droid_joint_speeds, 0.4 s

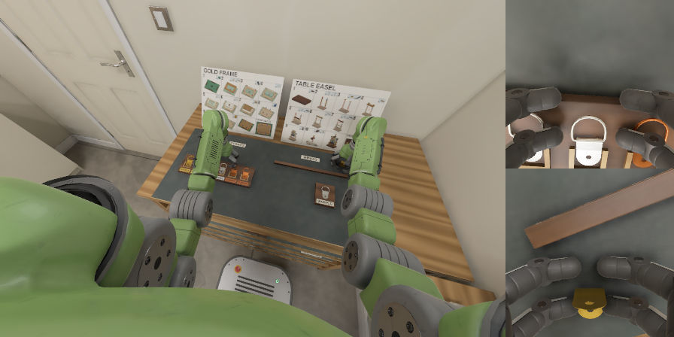R joints 8 39 20 42 136 124 58, 651 -279 829, 0 0 -100, 33 94 0, 12, tips 18 -14 131, 18 14 130, -18 17 131, -18 -17 131. L joints 9 -9 76 37 131 132 -144, 526 266 846, 0 1 -100, 5 -100 -1, 44, tips 18 30 131, 18 -30 130, -18 -30 130, -18 30 130. Torso joints 666. Base. Camera 103 18 1501, 54 14 -83, 25 -97 0

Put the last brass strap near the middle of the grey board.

[0.00, -0.01, 0.03, 0.01, -0.03, 0.04, -0.03, 0.98, 0.000, 0.006, -0.007, 0.000, -0.017, -0.011, 0.000, -0.019, -0.013, 0.000, 0.022, -0.012, 0.00, 0.00, 0.00, 0.00, 0.00, 0.00, 0.00, 0.65, 0.000, 0.000, 0.000, 0.000, 0.000, 0.000, 0.000, 0.000, 0.000, 0.000, 0.000, 0.000, 0.000, 0.000, 0.000, 0.000]
